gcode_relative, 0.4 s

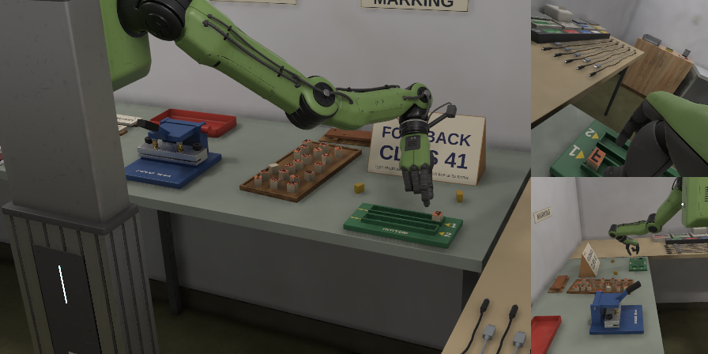R 344 -596 73, -8 -23 -97, -98 -13 11, 17, tips 15 25 124, 15 69 125, 6 44 74, -10 40 66. Base. Camera -1133 -1025 813, 80 45 -41, 46 -88 -6

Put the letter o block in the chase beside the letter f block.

G91 G1 X0.1 Y0.0 Z17.0 A0.0 B0.0 C0.0 S17.1
